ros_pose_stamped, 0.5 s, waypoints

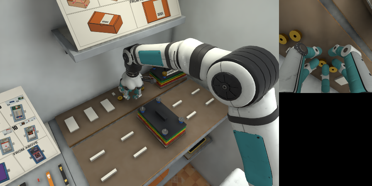R 694 -14 51, 17 -1 -99, 16 99 2, 33, tips 0 -27 146, 22 -7 146, 14 19 147, -14 19 147, -22 -8 146. Base. Camera 186 309 648, 57 -42 -70, -60 -80 -1
pose: {position: {x: 0.6945, y: -0.0137, z: 0.0506}, orientation: {x: 0.081, y: 0.993, z: 0.003, w: 0.085}}
gripper: {position: 0.0329}
thumb: {thumb_x: 0.0000, thumb_y: -0.0265, thumb_z: 0.1462}
index: {index_x: 0.0222, index_y: -0.0071, index_z: 0.1458}
middle: {middle_x: 0.0135, middle_y: 0.0192, middle_z: 0.1466}
ring: {ring_x: -0.0137, ring_y: 0.0190, ring_z: 0.1467}
little: {little_x: -0.0221, little_y: -0.0075, little_z: 0.1464}
base: {forward: 0.0000, left: 0.0000, turn_left: 0.000}

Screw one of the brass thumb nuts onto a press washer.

pose: {position: {x: 0.7110, y: -0.0978, z: 0.0526}, orientation: {x: -0.204, y: 0.974, z: -0.036, w: 0.095}}
thumb: {thumb_x: 0.0000, thumb_y: -0.0243, thumb_z: 0.1462}
index: {index_x: 0.0233, index_y: -0.0071, index_z: 0.1463}
middle: {middle_x: 0.0147, middle_y: 0.0198, middle_z: 0.1463}
ring: {ring_x: -0.0148, ring_y: 0.0198, ring_z: 0.1464}
little: {little_x: -0.0232, little_y: -0.0076, little_z: 0.1462}
